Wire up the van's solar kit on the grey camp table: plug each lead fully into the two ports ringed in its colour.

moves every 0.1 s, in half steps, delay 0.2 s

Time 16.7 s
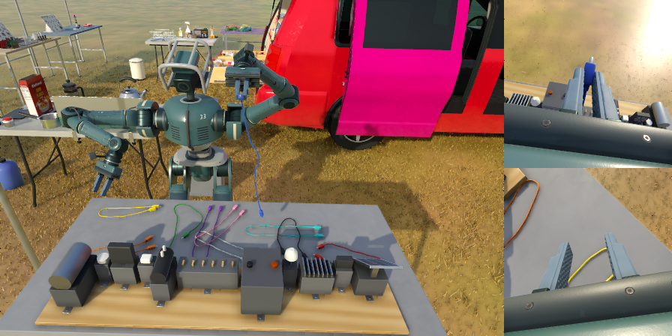C531 R346693502468576444414500550042e300637571 L494575472498531405400500502012e542604561

hold
hold
hold
hold
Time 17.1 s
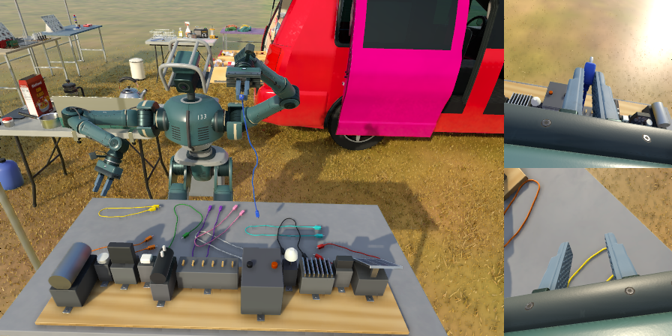C531 R346693502467576444414500550042e300637571 L495574472498531405400500502012e542604561

hold
hold
L470500500503502500500
L439498501503504500500
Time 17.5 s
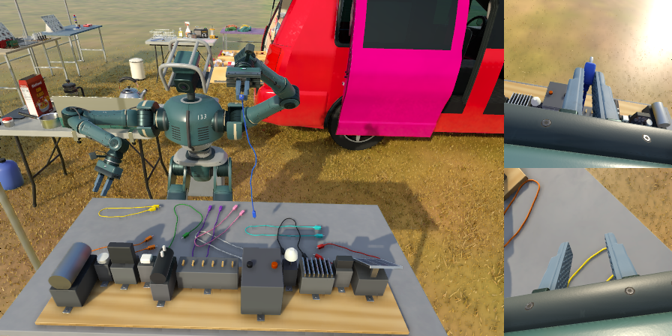C531 R346693502467576444414500550042e300637571 L494575472498531405400500502012e542604561

L415498499504506499500
L402498499503508500500
L397498499501508501500
L394498499500508500500e443468479
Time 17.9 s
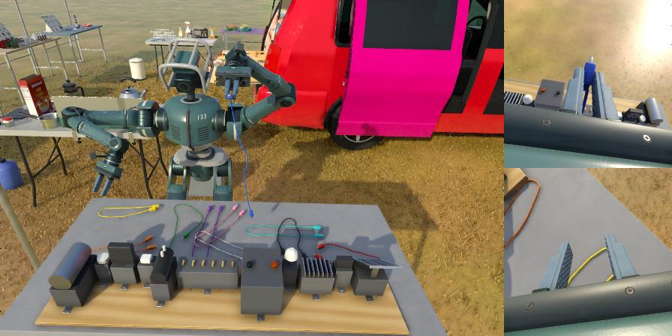C531 R346693502467576444414500551042e300637571 L483574472496534406400501505012e537600558

L392500500500510500500e440470481
L392498500500510500500
L394498499500508500500
L394500499499508501500
